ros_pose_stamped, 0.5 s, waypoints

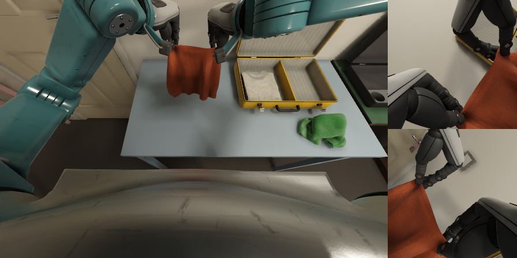R 506 -61 307, 34 -3 -94, 84 45 30, 0, tips 19 35 125, 22 53 126, 4 48 126. L 522 67 308, 34 -3 -94, -85 42 -32, 0, tips 15 -40 125, 21 -52 126, 4 -50 125. Base. Head 1 66. Camera 130 1 554, 41 0 -91, 1 -100 0
right_pose: {position: {x: 0.5064, y: -0.0611, z: 0.3070}, orientation: {x: 0.520, y: 0.836, z: 0.080, w: 0.156}}
right_gripper: {position: 0.0004}
right_thumb: {thumb_x: 0.0188, thumb_y: 0.0351, thumb_z: 0.1251}
right_index: {index_x: 0.0219, index_y: 0.0526, index_z: 0.1261}
right_middle: {middle_x: 0.0036, middle_y: 0.0483, middle_z: 0.1262}
left_pose: {position: {x: 0.5222, y: 0.0673, z: 0.3075}, orientation: {x: -0.528, y: 0.832, z: -0.104, w: 0.137}}
left_gripper: {position: 0.0000}
left_thumb: {thumb_x: 0.0152, thumb_y: -0.0399, thumb_z: 0.1252}
left_index: {index_x: 0.0211, index_y: -0.0521, index_z: 0.1262}
left_middle: {middle_x: 0.0042, middle_y: -0.0499, middle_z: 0.1252}
base: {forward: 0.0000, left: 0.0000, turn_left: 0.000}
head: {pan: 0.011, tilt: 1.151}

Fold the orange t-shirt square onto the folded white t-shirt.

right_pose: {position: {x: 0.5159, y: -0.0643, z: 0.3079}, orientation: {x: 0.472, y: 0.861, z: 0.092, w: 0.168}}
right_gripper: {position: 0.0000}
right_thumb: {thumb_x: 0.0170, thumb_y: 0.0506, thumb_z: 0.1200}
right_index: {index_x: 0.0202, index_y: 0.0406, index_z: 0.1212}
right_middle: {middle_x: 0.0045, middle_y: 0.0421, middle_z: 0.1228}
left_pose: {position: {x: 0.5180, y: 0.0651, z: 0.3078}, orientation: {x: -0.568, y: 0.802, z: -0.107, w: 0.152}}
left_thumb: {thumb_x: 0.0165, thumb_y: -0.0554, thumb_z: 0.1195}
left_index: {index_x: 0.0198, index_y: -0.0399, index_z: 0.1221}
left_middle: {middle_x: 0.0046, middle_y: -0.0456, middle_z: 0.1231}
base: {forward: 0.0000, left: -0.0002, turn_left: 0.000}
